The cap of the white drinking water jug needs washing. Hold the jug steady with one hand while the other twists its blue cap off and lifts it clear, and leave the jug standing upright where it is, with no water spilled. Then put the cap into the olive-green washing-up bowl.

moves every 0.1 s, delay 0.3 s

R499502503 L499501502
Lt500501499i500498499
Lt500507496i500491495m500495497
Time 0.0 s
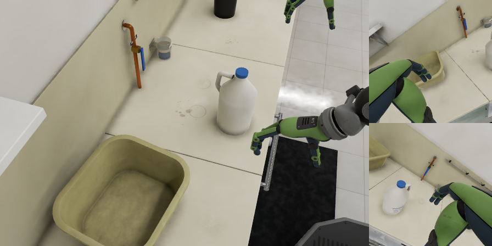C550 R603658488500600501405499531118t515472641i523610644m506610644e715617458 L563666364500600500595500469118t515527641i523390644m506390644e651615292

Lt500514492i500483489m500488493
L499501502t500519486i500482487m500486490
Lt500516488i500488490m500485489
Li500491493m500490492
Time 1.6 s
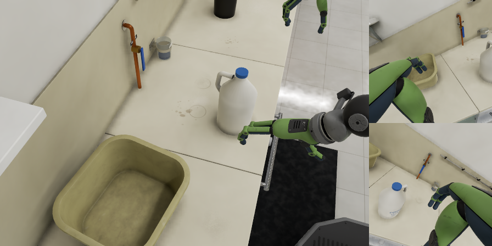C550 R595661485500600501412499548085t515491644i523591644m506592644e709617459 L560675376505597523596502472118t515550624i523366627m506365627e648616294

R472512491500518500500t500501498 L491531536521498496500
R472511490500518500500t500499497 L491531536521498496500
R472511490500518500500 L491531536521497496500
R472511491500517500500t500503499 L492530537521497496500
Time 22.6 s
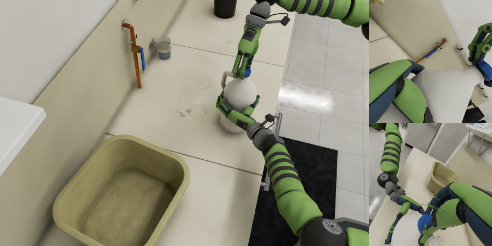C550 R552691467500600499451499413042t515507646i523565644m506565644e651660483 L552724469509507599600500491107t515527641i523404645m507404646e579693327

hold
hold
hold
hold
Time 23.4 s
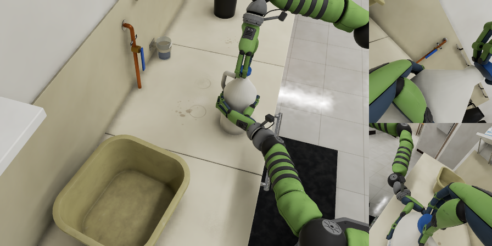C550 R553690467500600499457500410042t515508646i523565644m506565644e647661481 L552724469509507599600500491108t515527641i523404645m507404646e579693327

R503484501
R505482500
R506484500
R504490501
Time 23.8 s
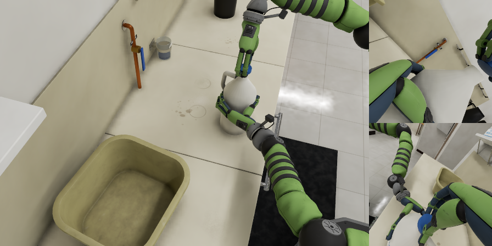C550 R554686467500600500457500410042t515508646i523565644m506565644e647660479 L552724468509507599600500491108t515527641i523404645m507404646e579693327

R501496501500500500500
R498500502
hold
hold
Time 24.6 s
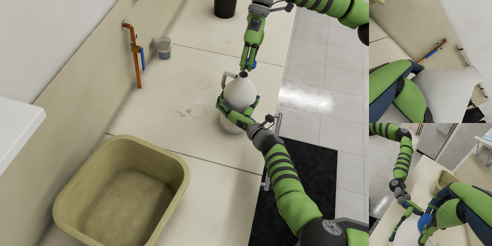C550 R555682466500600500457500410042t515508646i523565644m506565644e649658479 L552724468509507599600500491107t515527641i523404645m507404646e579693327

hold
hold
hold
L499502502
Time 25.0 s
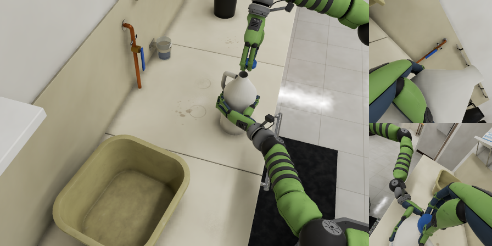C550 R556681467500600500457500410042t515508646i523565644m506565644e649658479 L552724468509507599600500491107t515527641i523404645m507404646e579693327

hold
Rt500517502i499488497
hold
Lt500482505i498519500m499513498
R497501499498500500500 Lt500493502i499508500m500506499
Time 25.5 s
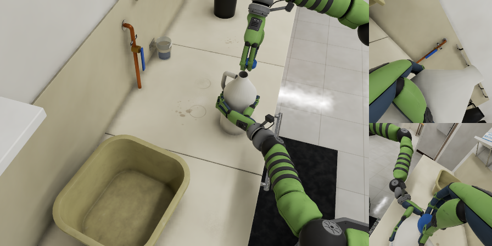C550 R556681467500600500457500410042t515508646i523565644m506565644e649658479 L552724468509507599600500491107t515527641i523404645m507404646e579693327

R497500495495501500500 Lt500501500i500499500m500499500
R496499488491502501500 Lt500502499
R495498482487503501500 L498502502t500503499i500500501m500499501
R494497475483504502500 L498502496t500502499i500500501m500499500
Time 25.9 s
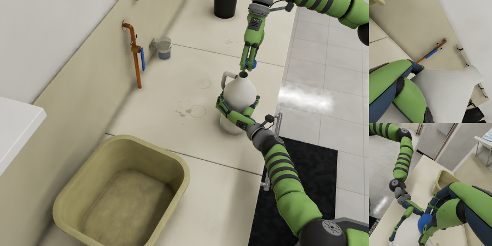C550 R555681465500600497457498410042t514508646i524565644m506565644e649658479 L552724468509507599600500491110t516527641i523402645m506402646e579693327

R494497471480505502500t502516502 L498501488t500504498i500497501m500496500
R494497469479505502500 L496500476t500512493i500483495m500483495
R494497468478505502500 L495499464t500519486i499475489m500473488
R494497467478505503500 L494499456t500515487i499475486m500475486
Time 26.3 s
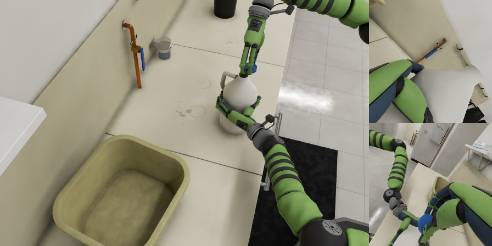C550 R554680457498598482453483413042t514508646i524565644m506565644e652659484 L552724467509507599600500491118t515531639i524398645m507399647e579692325

R494498468478505503500 L494499453t500507492i500481486m499484487
R495498471480505502500 L495498454t500502497i500490491m499490491
R495499475482504502500 L496498456t500501499
R496500480486503502500 L496499465m500497497
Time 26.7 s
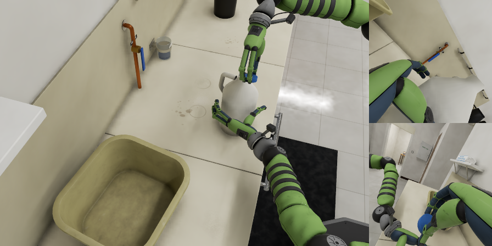C550 R552678443493590456449459424042t515508647i524565644m506565644e657661490 L550723454509507599600500491118t515550625i523373633m507372634e579690310

R497501487490502501500 L497500475
R497500494 L498501487
R498501499497501500500
hold
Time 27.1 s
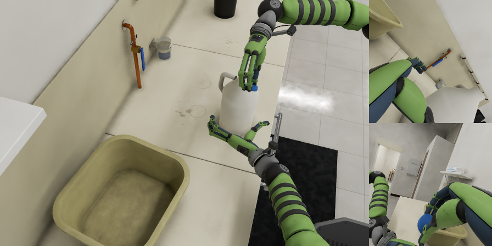C550 R551676432488578438447442438042t515508647i524565644m506565644e660665495 L549722437509507599600500491118t515551624i523365627m506365627e580687297

hold
R498501502
Lt500499502i500502502m500502502
L498499499500500498500t500494507i500508507m500507507
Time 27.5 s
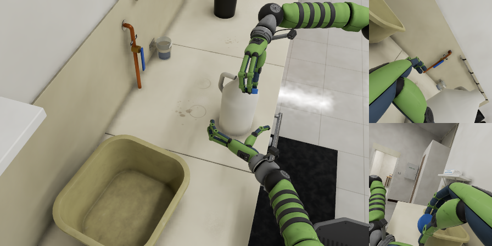C550 R551676431487576437446441440042t515508647i524565644m506565644e660665495 L549721435509507599600500491118t515551624i523365627m506365627e581687295

R498500501 L498494495501501497500t500489511i500513510m500512510
R499500500498500500500 L498487489502503494500t500489509i500513509m500513509
R499500499496501501500 L498481484502504492500t500488507i500513509m500513509
R500503497491502501500 L497474478502505489500t500491504i500512507m500512507
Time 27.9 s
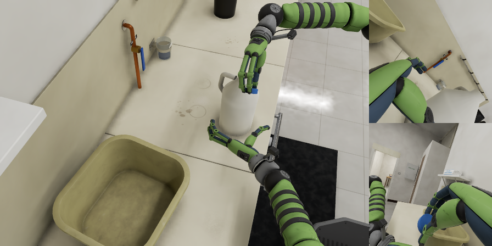C550 R550676431487576437446441440042t515508647i524565644m506565644e660665495 L549721435509507599600499491118t515547629i523370631m506370631e581686294

R501504494487503502500 L496468474503505487500t500493504i500512506m500512506
R502505491483504502500 L496465471503506485500i500513503m500513503
R502505489480504502500 L497463470504507485500t500499501i500511501m500512501
R501505489479505502500 L497463469504507485500t500496502i500512500m500512500
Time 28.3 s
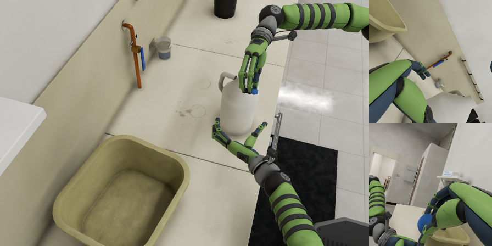C550 R551676429485572432446436445042t515508647i524565644m506565644e662669498 L549712428515503599598489486118t516532639i523386642m506386642e585681284

R501506488478505502500 L496463468504507485500t499491503i500511500m500512500
R501505488478505503500 L496464469503507485500t499488503i500512500m500512500
R502506488478504503500t503516501 L496465470503507485500t500488504i500505500m500505500
R502505489480504502500 L497469475503506487500t500490502i500504500m500504500
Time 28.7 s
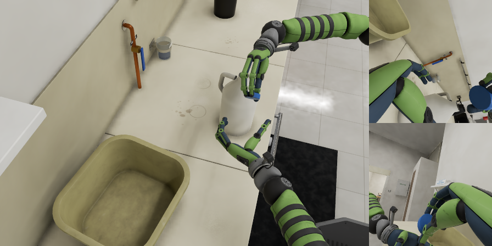C550 R551676423478550416446422468042t515508647i524565644m506565644e664682506 L548696414523494597592469476108t515526641i523404644m506403644e591677272

R502505490483504502500 L498473479503505489500t500490500
R501504492487503501500 L498480485503504491500t500495498
R500504495490502501500 L498487489502503493500
R499503498494501501500t500516502i498487496 L498494495t500496499
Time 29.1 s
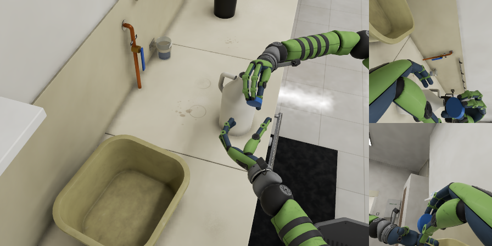C550 R552676417472526408447416492042t516508646i524566644m506565644e664703510 L548683404529486595583455468087t515513646i523411644m506411644e596674264

hold
R499501502499500500500 Lt500501500
Lt500494502i500506500m500503500
Lt500499500i500501500m501500500
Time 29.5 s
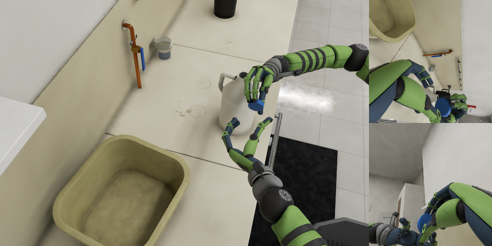C550 R553676415470518406448414500042t516508646i524566644m506565644e663713510 L548679400530483594580451465083t515509644i523411644m506411644e598674261

R498502501 Lt500496501i500504499m500502499
Lt500504498i500497500m500499500
Lt500503499i500499500
R498503501 Lt500500499i500497500
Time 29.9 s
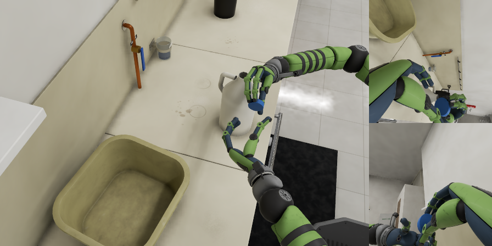C550 R553676416470517406448415501042t516508646i524566644m506565644e663713510 L548679400530483594580451465078t515506644i523414644m506412644e598674261

hold
R499502501 Lt500498500
hold
Rt499516502
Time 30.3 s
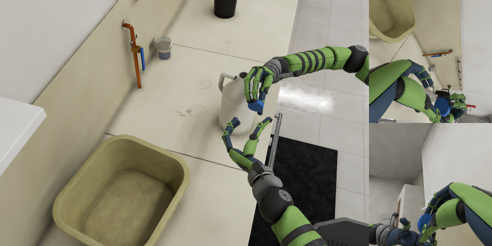C550 R552676415470518406448415501042t516508646i524566644m506565644e663713510 L548679400530483594580451465081t515508643i523412644m506412644e598674261

hold
L499501503t500496501i500505500m500505500
L500501506t500495501
L501500511t500495501i500505500m500505500
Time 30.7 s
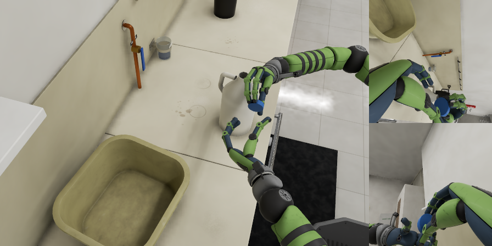C550 R553676415470518406448415501042t514508646i523565644m506565644e663713510 L548679400530483594580451465079t515506644i523412644m506412644e598674261

L503499517t500495501i500505500m500505500
L505497522t500495501i500505501m500505500
L505497524t500495501i500505501m500505500
Rt502516501 L505498522t500496501i500505500m500505500
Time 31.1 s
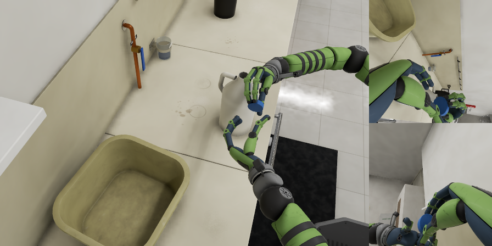C550 R553676415470518406448415501042t514508646i523565644m506565644e663713510 L549678404530482594580451465066t515500645i523419644m506419644e597673263

L503499517t500496500i501506499m500505499
L501500512t500496500i501506499m500505499
L500501507t499496500i500505500m500505500
Lt499495500i500504500m500504500
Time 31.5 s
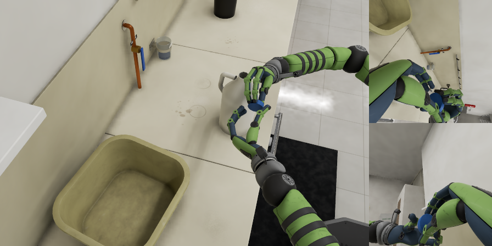C550 R553676415470518406448415501042t515507646i523565644m506565644e663713510 L551677410530483594580451465056t515495646i523424644m506424644e595670269

Lt499500500i500504500m500504500
Lt500501500i500505500m500505500
Li500505500
Li500505500m500499500
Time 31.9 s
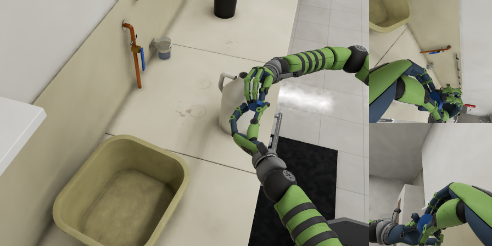C550 R552676415470518406448415501042t515507646i523565644m506565644e663713510 L551676411530482594580451465046t515491646i523430644m506430643e595669270

Lt500498500i500501500m501500500
Lt500491501i499503499m500503499
Lt500484502i499507498m500506499
Lt500482502i498510497m500506498
Lt500484502
Rt501510502i499492498m500496499 Lt501483502i499512497m500508498
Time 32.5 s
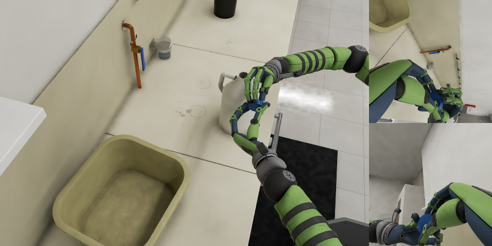C550 R553676415470518406448415501042t515507646i523565644m506565644e663713510 L551676411530483594580451465043t515491646i523434644m506432644e595669270

R498501502t500502501i500499500m500499500 Lt501484501
R499501503t500499500i500501500m500501500
R499501505t500499500i500502500m500502500 L498502502
R500501507t500499500i500502500m500502500 L497502498
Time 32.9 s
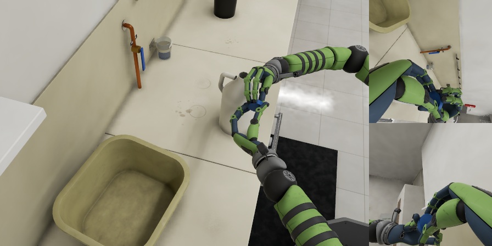C550 R553676415470518406448415501044t515507646i524566645m506565644e663713510 L551676411530483594580451465040t515489647i524435644m506433644e595669270

R500501509t500498500i500502500m500503500 L495504491
R502500511t500493498i500509499m500510499 L491505483499500501500
R503499516t500488497i499516499m500516499 L484508475496501503500
R505498522t500485497i499519499m500519499 L478509472491503505500
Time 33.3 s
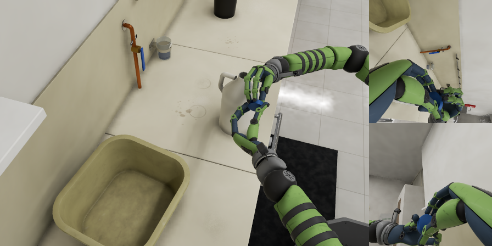C550 R553676417470518406448415501047t515505646i524568645m506567644e664713510 L551676411530483594580451465040t515490646i524436644m506433644e596670269

R506497527t500485500i500518500m500518500 L474508477487504508500
R507497529t501495501i500511500 L472507485484505510500
R506497527t500495502i500505500 L472507492482506512500
R505498523t500500498 L473506494481506512500e505485506
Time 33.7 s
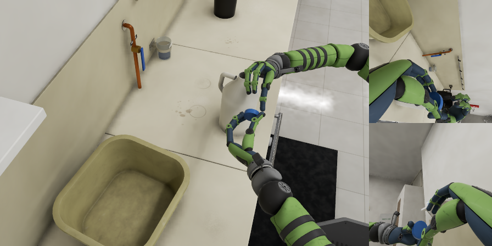C550 R555675422470518406448415501078t515492644i523586644m506585644e668711512 L545679401533490594581452467040t515490646i524436644m506433644e598668265

R503498516 L473506495482506512500
R501500511 L472506494482505511500
R499501506 L472507495482505512500
Rt500501500 L473506495482505512500
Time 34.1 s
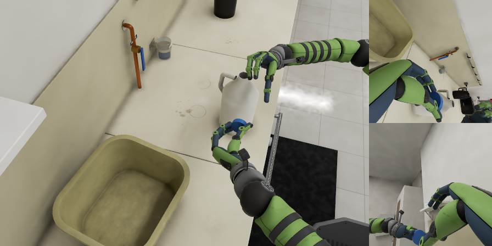C550 R558673431470518406448415501092t515487644i523593644m506594644e673709515 L536682397539516591586458471040t515490646i524436644m506433644e598663272

L475506496482505512500
L475506496482505512500
L475506497481505512500
L474507497481506512500
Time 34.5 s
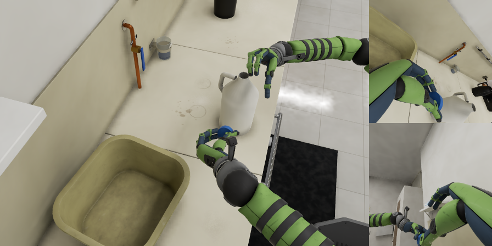C550 R558673433470518406448415501090t515488643i523593644m506594644e673708515 L527686394541542581590465473040t515490646i524436644m506433644e595659282

L474507497482506512500t502483502i498510497
L474508496482505512500
L474508496482505512500
L474509497482505512500
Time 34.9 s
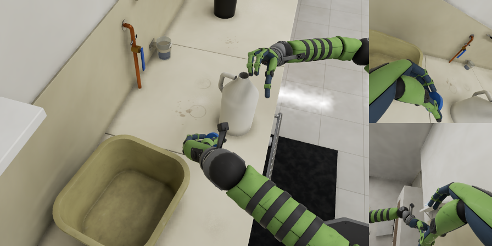C550 R558673433470518406448415501090t515488643i523593644m506594644e673708515 L518689391538565566593473474040t515490646i524436644m506433644e593658294

L474510498482506512500
L474511498482505512500
L473513498482505512500
L472515498482505512500
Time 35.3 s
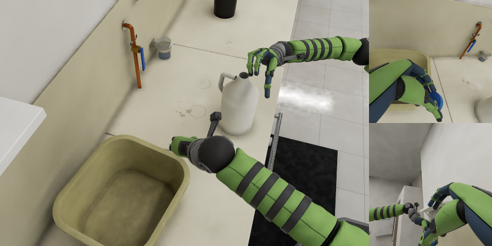C550 R558673433470518406448415501090t515488643i523593644m506594644e673708515 L509693388530583547594481473040t515489647i523435644m506433644e591659306

L472518498481506512500
L471520498481506512500
L471524499482506512500
L469530499483505512500
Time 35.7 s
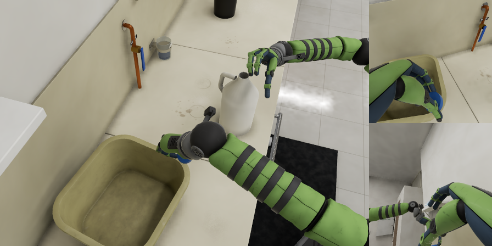C550 R558673433470518406448415501090t515488643i523593644m506594644e673708515 L499698385519595524595489469040t515489647i523435644m506433644e589663318

L468540500483505511500e495514501
L467548501485504510500
L468555503487504509500
L470558502489503508500
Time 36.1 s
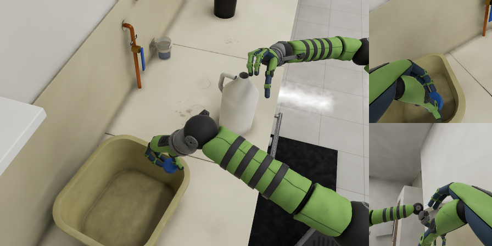C550 R558673433470518406448415501090t515488643i523593644m506594644e673708515 L487710382503600498593497464040t515489647i523435644m506433644e587670328

L474561500492502506500
L478560498495502503500
L482556496
L486547496
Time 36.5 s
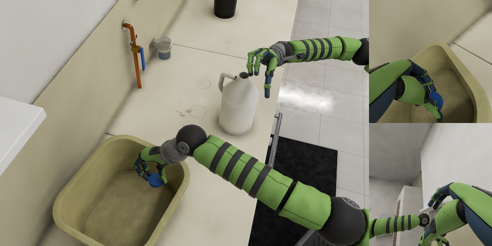C550 R558673433470518406448415501090t515488643i523593644m506594644e673708515 L477730381493598484592500460040t515489647i523435644m506433644e584681334

L489536498500500501500
L492525500
L493519501
L494514501
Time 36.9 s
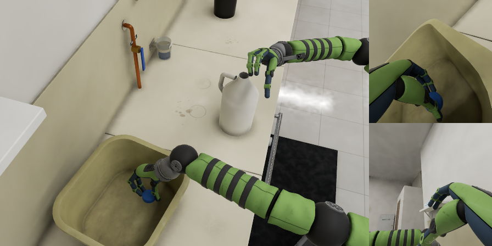C550 R558673433470518406448415501090t515488643i523593644m506594644e673708515 L473747379492598482591500459040t515489647i523435644m506433644e581691335

L494508501
hold
hold
hold
